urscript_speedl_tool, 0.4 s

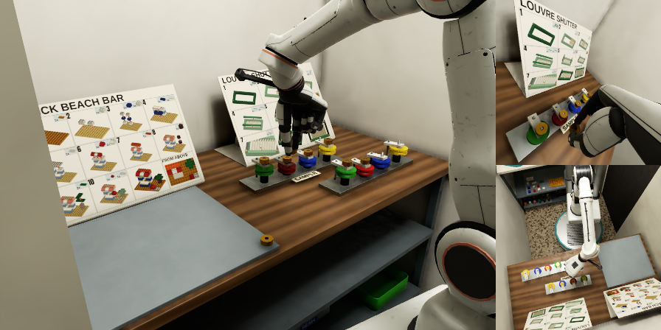R 116 382 972, -1 100 1, 50 0 87, 9, tips 22 46 176, 22 89 178, 9 64 89, -14 60 80, -31 59 72. Base. Camera 1330, 0 41 91, 100 1 0

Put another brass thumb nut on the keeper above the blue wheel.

speedl(in_tool([-0.151, 0.176, 0.001, 0.01, -0.01, 0.16]), a=5)
rq_move(255)
set_thumb([0.000, 0.000, 0.000])
set_index([0.000, 0.000, 0.000])
set_middle([0.000, 0.000, 0.000])
set_ring([0.000, 0.000, 0.000])
set_little([0.000, 0.000, 0.000])
set_base([0.000, 0.000, 0.000])
